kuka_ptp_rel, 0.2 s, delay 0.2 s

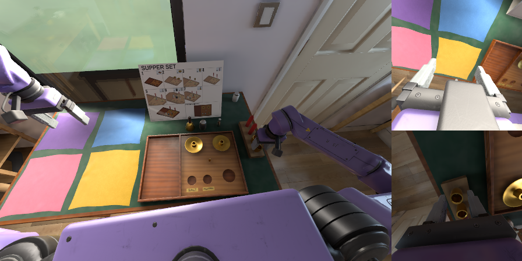R joints 143 104 28 137 39 111 -168, 335 -342 75, 0 0 -100, 15 99 0, 49. L joints 85 78 116 108 39 144 154, 441 387 265, 0 0 -100, 0 -100 0, 94. Torso joints 709. Base. Head -8 58. Camera 118 -9 630, 53 -7 -85, -14 -99 0

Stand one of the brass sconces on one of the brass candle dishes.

R: PTP_REL {A1 0.10, A2 -0.28, A3 -0.71, A4 -0.16, A5 0.11, A6 -0.80, A7 0.54}
